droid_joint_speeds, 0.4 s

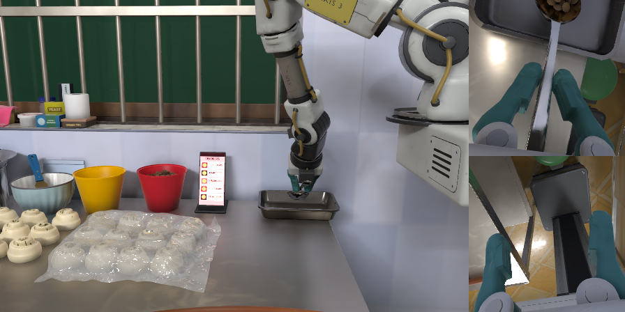R joints -34 18 -5 107 2 55 29, 402 21 318, 0 0 -100, 0 -100 0, 72. L joints 76 56 36 133 0 -23 120, 383 329 111, 57 -1 -82, -1 -100 0, 10. Torso joints 769. Camera -552 437 388, 97 6 -22, 6 -100 0

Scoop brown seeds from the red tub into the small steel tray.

[0.00, 0.00, 0.00, 0.00, 0.00, 0.00, 0.00, 0.00, -1.34, -0.65, -0.89, -0.32, 0.97, 0.97, 0.06, 0.89, 0.000]
